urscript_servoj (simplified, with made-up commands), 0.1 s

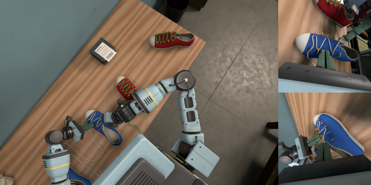R joints 139 51 -103 124 81 -44 131, 514 -97 121, 40 55 -74, -63 -42 -65, 1. L joints 114 11 -78 56 124 -83 -45, 571 -36 73, -39 -64 -66, -90 11 43, 3. Torso joints 312. Base. Camera 350 -181 1175, 10 -16 -98, -80 -60 1
right: servoj([2.4267, 0.8853, -1.7944, 2.1598, 1.4165, -0.7737, 2.2803])
right: rq_move(253)
left: servoj([1.9886, 0.1955, -1.3534, 0.9783, 2.1685, -1.4531, -0.7780])
left: rq_move(248)
set_torso([0.312])
set_base([0.000, 0.000, 0.0000])

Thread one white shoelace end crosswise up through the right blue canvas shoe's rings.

right: servoj([2.4130, 1.0503, -1.8154, 2.2129, 1.4664, -0.7238, 2.1881])
right: rq_move(254)
left: servoj([1.9858, 0.1975, -1.3537, 0.9806, 2.1663, -1.4503, -0.7821])
left: rq_move(254)
set_torso([0.313])
set_base([0.000, 0.000, 0.0001])
